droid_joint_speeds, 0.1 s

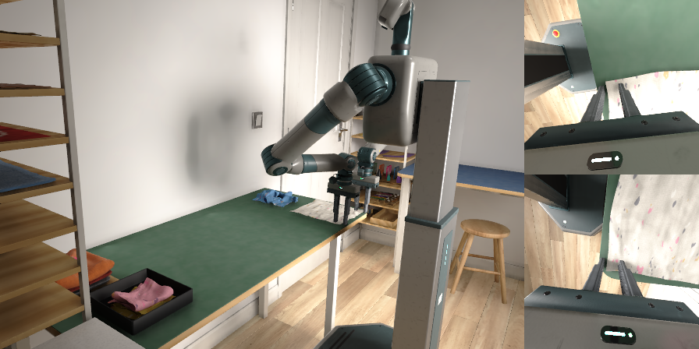R joints 44 58 -107 134 -151 72 -1, 263 -275 793, 2 1 -100, 100 2 2, 34. L joints 50 4 -111 114 44 -88 28, 264 -67 793, 2 0 -100, 100 1 2, 33. Torso joints 857. Base. Camera -464 1469 1396, 58 -78 -24, -80 -61 2

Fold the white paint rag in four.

[0.02, 0.00, 0.01, -0.02, 0.03, -0.01, -0.02, 0.81, 0.01, 0.00, 0.01, -0.02, 0.02, 0.01, -0.02, 0.81, 0.000, 0.000, 0.000, 0.00]
